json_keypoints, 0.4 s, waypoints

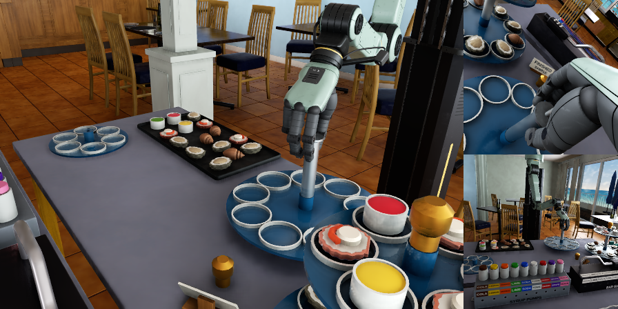R 534 385 193, 0 0 -100, 81 59 0, 36, tips 20 29 149, 31 84 150, 8 83 150, -14 49 79. Base. Camera 903 1034 517, -27 -86 -43, -96 29 1
{"arm": {"points": [534.0, 384.7, 312.9, 511.8, 368.7, 192.8, 556.6, 401.5, 193.0], "thumb": [19.7, 28.9, 148.8], "index": [30.7, 84.4, 149.7], "middle": [8.0, 82.8, 149.9], "ring": [-13.5, 48.6, 79.2]}, "base": [0.0, 0.0, 0.000]}

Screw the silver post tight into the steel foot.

{"arm": {"points": [534.0, 384.3, 312.8, 526.1, 378.8, 192.8, 542.2, 390.6, 192.9], "thumb": [21.7, 54.2, 140.8], "index": [29.2, 71.1, 146.6], "middle": [8.0, 70.5, 145.5], "ring": [-13.5, 48.7, 73.9]}, "base": [-0.1, 0.0, 0.000]}
